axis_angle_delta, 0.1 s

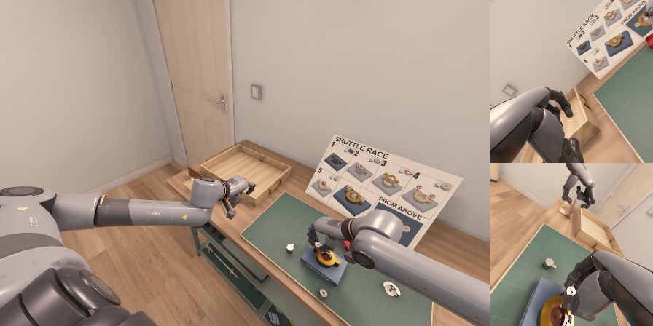R 541 6 875, 0 0 -100, 44 90 0, 10, tips 17 35 122, 25 62 124, 6 61 124, -13 41 58. L 558 304 926, 34 6 -94, -92 21 -32, 20, tips 17 -21 108, 26 -72 109, 6 -44 75, -13 -40 66. Camera 127 44 1439, 71 41 -57, 50 -87 0

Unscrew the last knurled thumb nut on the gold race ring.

right position: 0.1 -0.1 0.1; rotation: 0.00 0.00 1.00 17.5; gripper: 0.0; thumb: 0.2 1.8 -0.7; index: -0.1 -1.1 -0.4; middle: 0.0 -1.0 -0.5; ring: 0.0 0.0 0.0
left position: 0.0 0.0 0.0; gripper: 2.1; thumb: 0.0 0.0 0.0; index: 0.0 0.0 0.0; middle: 0.0 0.0 0.0; ring: 0.0 0.0 0.0
